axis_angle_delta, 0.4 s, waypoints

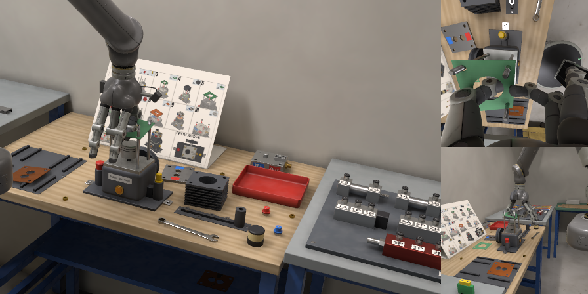R 496 -110 959, 4 1 -100, -98 -19 -4, 0, tips 0 -22 163, 30 108 170, 0 1 145, -30 100 174. Base. Camera -695 -1052 1596, 81 44 -39, 51 -86 9

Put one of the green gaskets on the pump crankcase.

position: 0.4 0.1 0.0; rotation: -0.99 0.11 0.13 0.5; gripper: 2.5; thumb: 0.0 -0.5 -0.4; index: 0.0 1.2 -0.9; middle: 0.0 2.2 1.3; ring: 0.0 2.1 -1.5
base: 0.0 0.0 0.0
